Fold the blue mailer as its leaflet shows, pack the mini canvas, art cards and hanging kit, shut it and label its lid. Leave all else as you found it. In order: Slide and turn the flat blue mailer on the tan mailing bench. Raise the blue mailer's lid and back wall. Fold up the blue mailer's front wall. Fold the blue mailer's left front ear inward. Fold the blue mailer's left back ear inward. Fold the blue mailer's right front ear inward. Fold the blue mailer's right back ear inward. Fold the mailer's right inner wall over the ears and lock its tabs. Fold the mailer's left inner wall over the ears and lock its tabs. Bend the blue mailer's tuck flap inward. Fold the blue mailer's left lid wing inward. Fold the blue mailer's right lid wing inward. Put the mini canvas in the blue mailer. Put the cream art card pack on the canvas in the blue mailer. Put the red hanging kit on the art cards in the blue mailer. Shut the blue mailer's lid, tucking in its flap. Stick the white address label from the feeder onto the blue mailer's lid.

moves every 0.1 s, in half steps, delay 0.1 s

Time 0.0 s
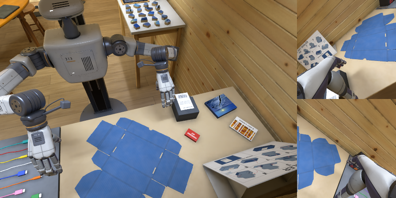C552 R420651301500600500529500404096t515488623i521606624m504606625r487607622l472604602e337633342 L519671386500600500471500596096t515512623i521394624m504394625r487393622l472396602e538668473

hold
R500498500 L500498500
R500490500e500490500 L500490500e500490500
R500480500e500480500 L500480500e500480500
R500468500e500468500 L500468500e500468500
R500460500e500460500 L500460500e500460500
R500450500e500452500 L500450500e502450499
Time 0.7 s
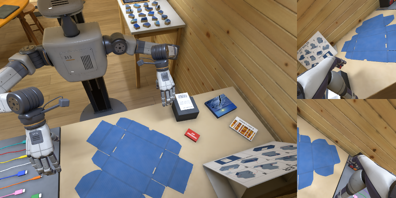C552 R420647301500600500529500404096t515488623i521606624m504606625r487607622l472604602e337629342 L519668386500600500471500596096t515512623i521394624m504394625r487393622l472396602e538665473

R500442500e503448501 L500442500e504442498
R500448500e502452499 L500448500e502446499
R501452502e500454500 L500452500e500452500
R500454500e500452500 L500456500e498456501
R500452500e498452501 L500454500e500454500
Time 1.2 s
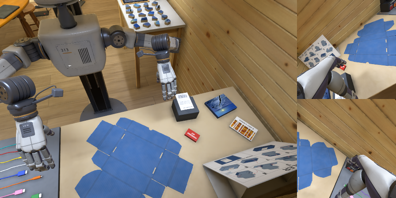C552 R420634301500600500529500404096t515488623i521606624m504606625r487607622l472604602e337617342 L519655386500600500471500596096t515512623i521394624m504394625r487393622l472396602e539652473

R500458500e500456500 L500456500e500456500
R500458500e500456500 L500456500e500456500
R500454500e500454500 L500454500e500454500
R500454500e500454500 L500456500e500456500
R500458500e500458500 L500458500e500458500
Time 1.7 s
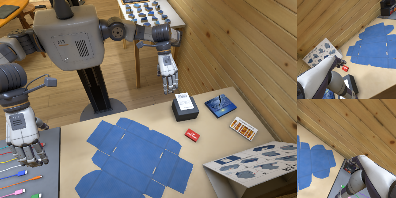C552 R420623301500600500529500404096t515488623i521606624m504606625r487607622l472604602e337605342 L519643386500600500471500596096t515512623i521394624m504394625r487393622l472396602e539640473

R500460500e500460500 L500460500e500460500
R500460500e500460500 L500460500e500460500
R500460500e500460500 L500460500e500460500
R500458500e500458500 L500458500e500458500
R500458500e500458500 L500458500e500458500
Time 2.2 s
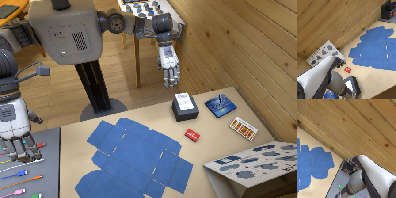C552 R420613301500600500529500404096t515488623i521606624m504606625r487607622l472604602e337595342 L519633386500600500471500596096t515512623i521394624m504394625r487393622l472396602e539630473

R500460500e500460500 L500460500e500460500
R500460500e500460500 L500460500e500460500
R500460500e500460500 L500460500e500460500
R500462500e500460500 L500462500e498462501
R500458500e500458500 L500460500e498460501
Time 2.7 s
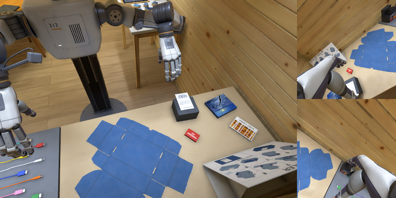C552 R420602301500600500529500404096t515488623i521606624m504606625r487607622l472604602e337585342 L519622386500600500471500596096t515512623i521394624m504394625r487393622l472396602e539620473

R500456500e500454500 L500456500e500456500
R500458500e500458500 L500458500e500458500
R500468500e497464499 L500466500e497468499
R500476500e497472499 L500476500e496478500
L500488500
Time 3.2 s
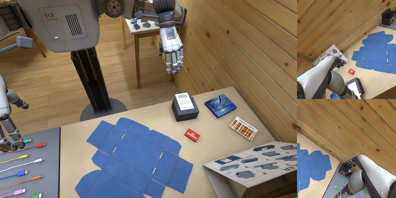C552 R420592301500600500529500404096t515488623i521606624m504606625r487607622l472604602e337574342 L519613386500600500471500596096t515512623i521394624m504394625r487393622l472396602e538610473

R500498500
hold
hold
hold
hold
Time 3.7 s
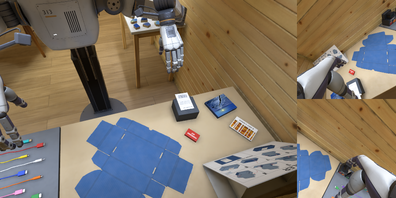C552 R420591301500600500529500404096t515488623i521606624m504606625r487607622l472604602e337573342 L519611386500600500471500596096t515512623i521394624m504394625r487393622l472396602e538609473

B500506500
B500519500
B500535500
B500547500
B500553500
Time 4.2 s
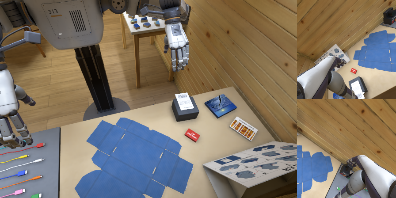C552 R428591303501600500529500404096t515488623i521606624m504606625r487607622l472604602e344573344 L527611388501600500471500596096t515512623i521394624m504394625r487393622l472396602e545608476

B500552500
B500544500
B500531500
B500514500
hold
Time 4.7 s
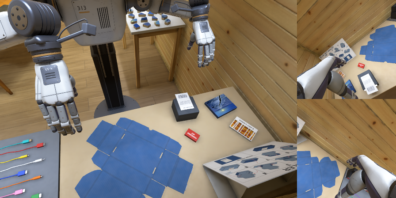C552 R453591311499600500529500404096t515488623i521606624m504606625r487607622l472604602e368573351 L552612396499600500471500596096t515512623i521394624m504394625r487393622l472396602e569609483

hold
hold
hold
hold
hold
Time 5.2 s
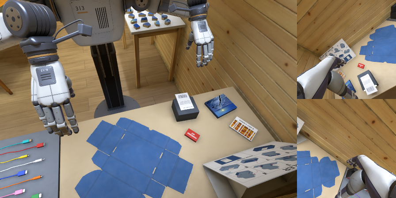C552 R451591310500600500529500404096t515488623i521606624m504606625r487607622l472604602e368573351 L550611395500600500471500596096t515512623i521394624m504394625r487393622l472396602e569608483

hold
hold
hold
hold
hold
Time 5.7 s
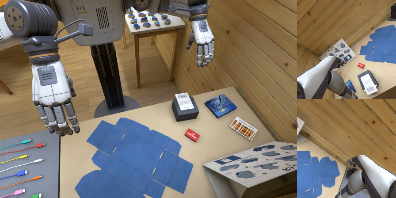C552 R451591310500600500529500404096t515488623i521606624m504606625r487607622l472604602e368573351 L550611395500600500471500596096t515512623i521394624m504394625r487393622l472396602e569608483

Rt511507502i500505498m500502500
Rt543532499i502515493m500510498r499506498l499501499
Rt559563483i504530481m500524494r498514495l496506496
Rt543584463i505528479m500538483r497527485l492513490
Rt499584453i504522479m500534480r496529481l491515487
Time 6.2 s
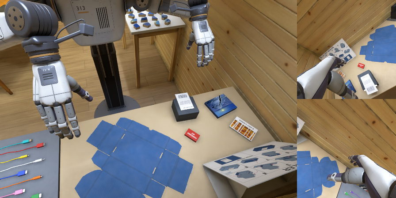C552 R451591310500600500529500404079t570533615i524629612m504625622r486617618l470606601e368573351 L550611396500600500471500596096t515512623i521394624m504394625r487393622l472396602e570608483

Rt482553468i502512487m501516488r497520485l492512488
Rt482525485i501506493m501507492r498510491
Rt490509494r499504495
Rt494504498i500500499
Ri500500499l499503496 Lt511493502i500495498m500498500
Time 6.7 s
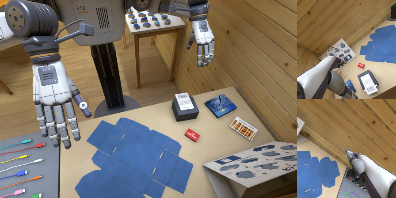C552 R451591310500600500529500404029t558603575i527641600m505653602r482644598l461619590e368573351 L550611396500600500471500596096t515512623i521394624m504394625r487393622l472396602e570608483

Ri500500499 Lt543468499i502485493m500490498r500495498l499499499
Ri500504495 Lt559437483i504470481m500476494r498486495l496494496
Lt543416463i505472479m500462483r496472485l492487490
Lt499416453i504478479m500466480r496471481l491485487
Lt482447468i502488487m500484488l493488488
